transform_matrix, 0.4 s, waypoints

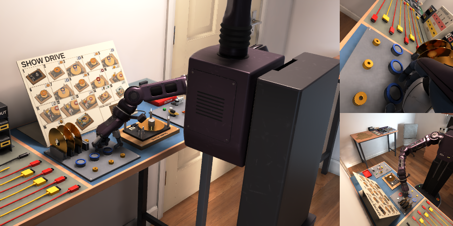R 516 -107 17, 0 0 -100, 43 91 0, 27, tips 13 12 91, 13 67 92, 5 36 62, -9 34 55, -18 33 50. Base. Camera -380 842 754, 52 -75 -41, -81 -59 6
matrix: -0.905 0.425 -0.004 0.516 0.425 0.905 0.001 -0.107 0.004 -0.001 -1.000 0.017; gripper: 0.027; thumb: 0.013 0.012 0.091; index: 0.013 0.067 0.092; middle: 0.005 0.036 0.062; ring: -0.009 0.034 0.055; little: -0.018 0.033 0.050
base: 0.000 0.000 0.000

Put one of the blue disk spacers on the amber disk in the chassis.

gripper: 0.019; thumb: 0.014 0.017 0.091; index: 0.014 0.062 0.092; middle: 0.005 0.036 0.063
